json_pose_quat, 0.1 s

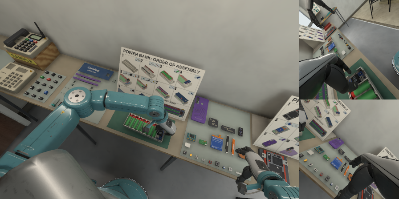R 400 -430 1007, 0 0 -100, 100 0 0, 96, tips 15 -12 123, 21 106 124, 4 106 125. L 462 -108 906, 1 22 -97, -4 97 22, 18, tips 15 -24 125, 15 -70 125, 6 -43 74. Base. Camera 202 -95 1620, 50 13 -86, 33 -94 5
{"right": {"position": [0.400, -0.430, 1.007], "rotation": [0.001, 0.707, 0.707, 0.001], "gripper": 0.096, "thumb": [0.015, -0.012, 0.123], "index": [0.021, 0.106, 0.124], "middle": [0.004, 0.106, 0.125]}, "left": {"position": [0.462, -0.108, 0.906], "rotation": [0.005, -0.021, 0.993, 0.113], "gripper": 0.018, "thumb": [0.015, -0.024, 0.125], "index": [0.015, -0.070, 0.125], "middle": [0.006, -0.043, 0.074]}, "base": [0.000, 0.000, 0.000]}

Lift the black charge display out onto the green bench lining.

{"left": {"position": [0.462, -0.107, 0.910], "rotation": [0.000, -0.100, 0.994, 0.037], "index": [0.015, -0.069, 0.125]}}
